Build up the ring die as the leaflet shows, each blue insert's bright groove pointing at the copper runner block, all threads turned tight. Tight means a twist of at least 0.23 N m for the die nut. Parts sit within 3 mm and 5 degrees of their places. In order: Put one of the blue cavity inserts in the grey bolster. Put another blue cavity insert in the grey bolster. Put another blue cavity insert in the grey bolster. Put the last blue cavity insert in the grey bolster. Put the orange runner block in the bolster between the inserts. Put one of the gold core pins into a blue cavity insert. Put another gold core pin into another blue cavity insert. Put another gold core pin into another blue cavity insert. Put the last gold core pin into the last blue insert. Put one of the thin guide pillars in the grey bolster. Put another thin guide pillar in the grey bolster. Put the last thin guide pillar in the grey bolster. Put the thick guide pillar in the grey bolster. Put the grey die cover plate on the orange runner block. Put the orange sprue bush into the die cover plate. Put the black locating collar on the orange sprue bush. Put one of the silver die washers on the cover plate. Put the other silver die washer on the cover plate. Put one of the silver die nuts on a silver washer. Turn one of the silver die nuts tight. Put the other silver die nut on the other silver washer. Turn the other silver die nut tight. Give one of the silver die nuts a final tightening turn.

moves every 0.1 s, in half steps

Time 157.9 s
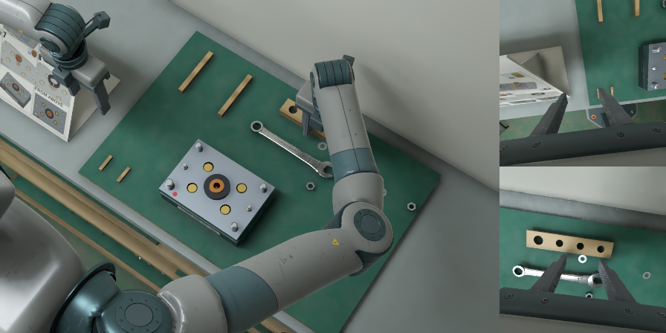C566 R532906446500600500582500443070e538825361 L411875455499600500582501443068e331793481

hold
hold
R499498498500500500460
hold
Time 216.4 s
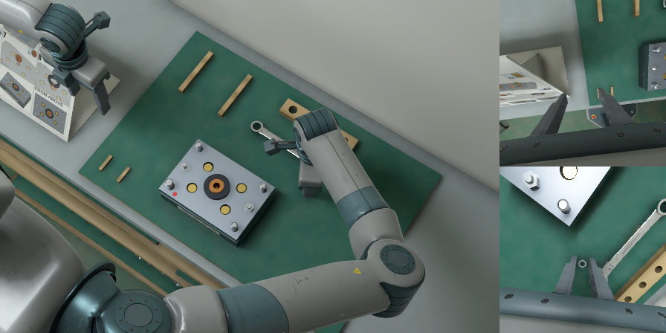C566 R524912421500600499511501599026e548820343 L411875455499600500582501443068e331793481

hold
hold
hold
R499498498500500500482
hold
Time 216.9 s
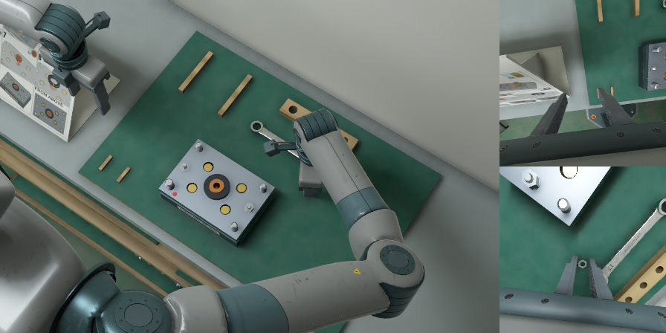C566 R524912421500600500511501599016e548821343 L411875455499600500582501443068e331793481

hold
hold
hold
hold
R497484500500498500500
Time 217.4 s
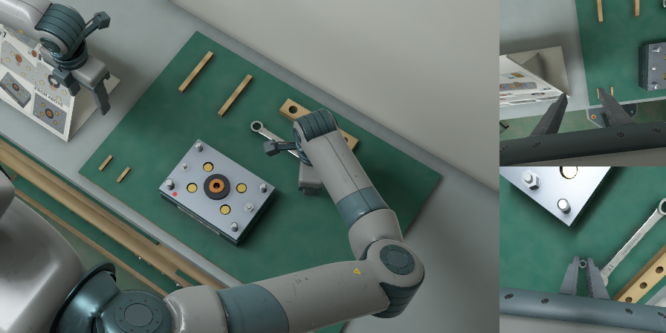C566 R524912421500600499511501599016e548821343 L411875455499600500582501443068e331793481

R494458499500492500500
R480430501500472500500
R459408500500444500500e514450517
R436408504501418502500e510446531
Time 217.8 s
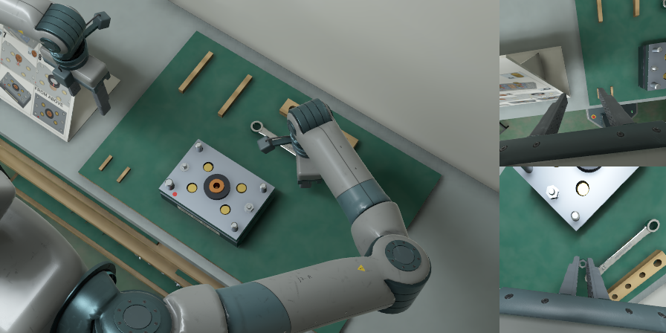C566 R520900422500600500491500600016e550816344 L411875455499600500582501443068e331793481

R417420503498404501500
R406442505498400501500
R401460506498398501500
R401474506498398501500
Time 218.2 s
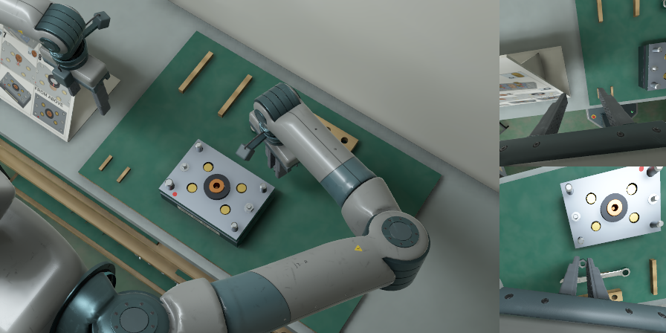C566 R505891423500600500437500578016e550809351 L410875455499600500582501443068e331793481

R400482504500396500500
R400490504500396500500
R399494506501398502500
R397498507500398503500
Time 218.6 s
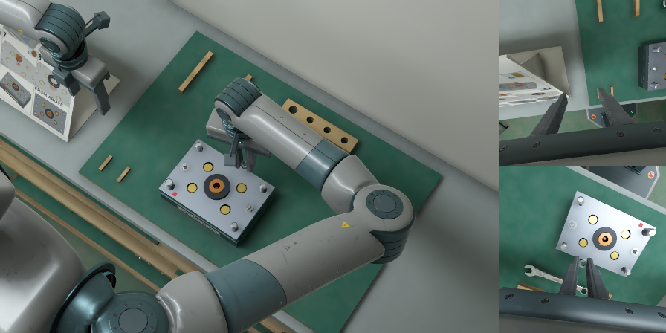C566 R488889425501600500404501528016e545808361 L410875455499600500582501443068e331793481

R391498506500398503500
R386502506498398501500
R379504506500402500500e435494585
R386508506500420500500
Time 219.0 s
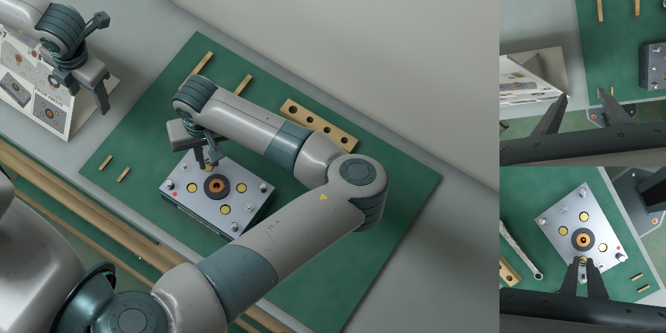C566 R469890427501600499405500470016e536807374 L410875455499600500582501443068e331793481

R406512505501448502500
R436514501501474502500
hold
hold
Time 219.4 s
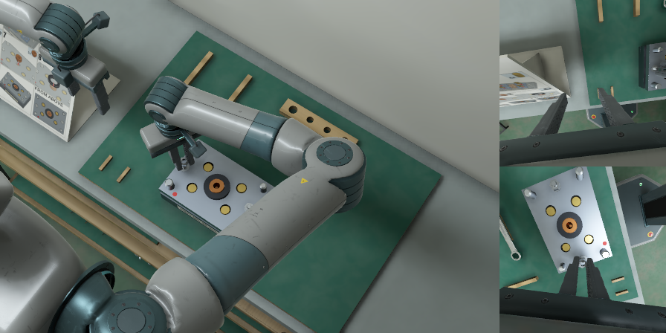C566 R458892427501600500411500454016e528808383 L410875455499600500582500443068e332793481

hold
R499498498
hold
hold
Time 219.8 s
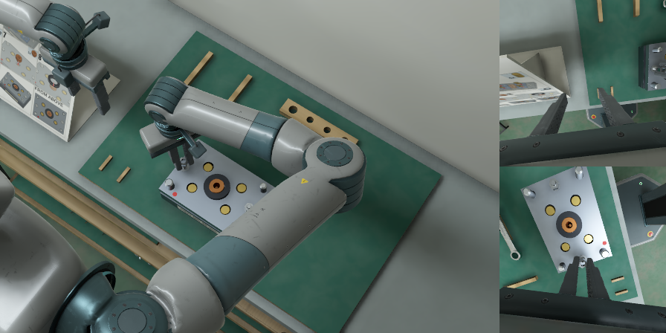C566 R458892427500600500411500454016e528809383 L410875455499600500582500443068e331793481

R499504498
R499510498
R500512497
R500508497
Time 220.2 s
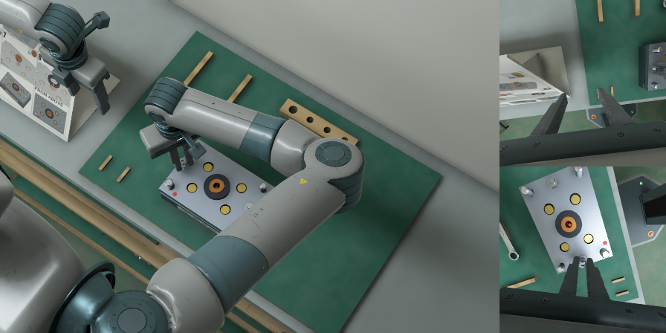C566 R458894428500600500411500454016e528809383 L410875455499600500582500443068e331793481

hold
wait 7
R502500496
R503502497
R502504496
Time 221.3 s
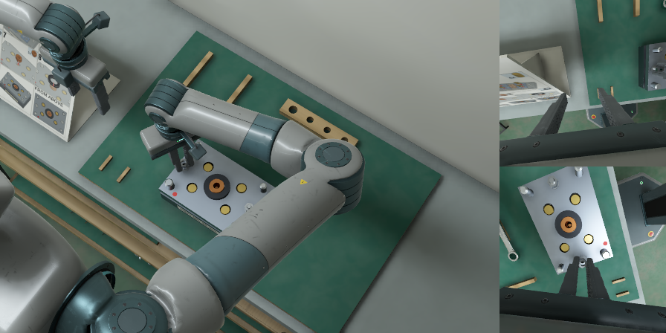C566 R458895427500600500411500454016e528810383 L410875455499600500582500443068e331793481

R500508497
R500510497
R500510497
hold
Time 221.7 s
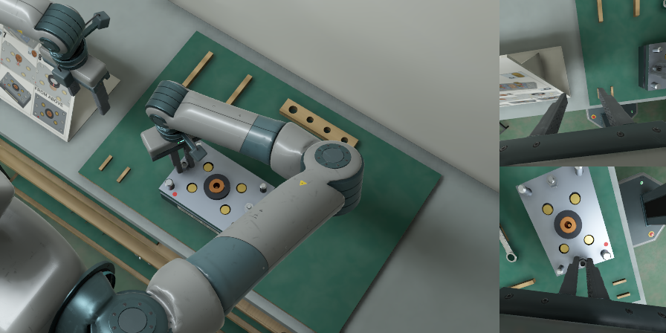C566 R458896427500600500411500454016e528811382 L410875455499600500582500443068e331793481

hold
hold
R500498497
hold
hold
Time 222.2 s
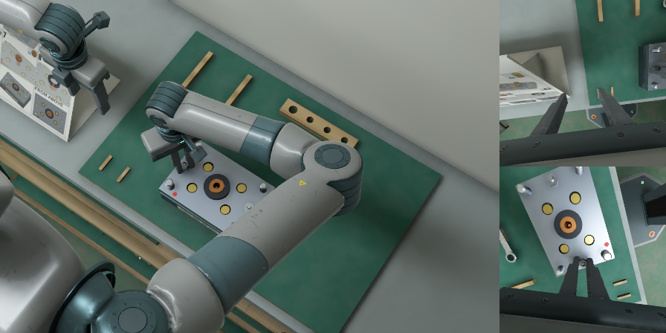C566 R458897428501600500411500454016e527811382 L410875455499600500582500443068e331793481

R500498497500548500500
R499498496500596500500
R499498496500632500500
R499498496500644500500
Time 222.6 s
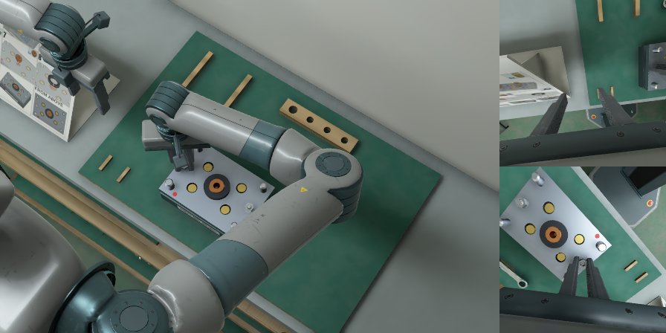C566 R458897428500600499400500506016e527815381 L410875455499600500582500443068e331793481

R499498496500648500500
R497498497500650500500
R497498497500650500500
R497498497500648500500
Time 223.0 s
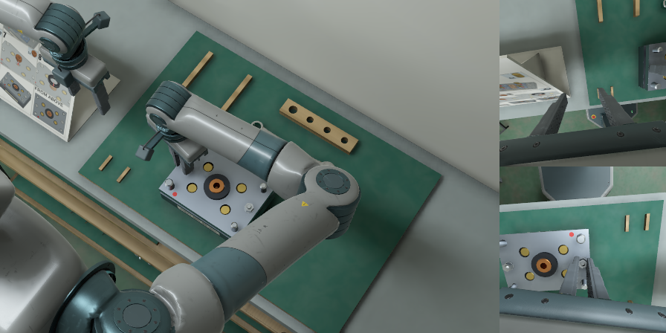C566 R458897428500600500440500580016e526824377 L410875455499600500582500443068e331793481

R497498497500648500500
R499498498500648500500
R499498498500650500500
R499498498500650500500
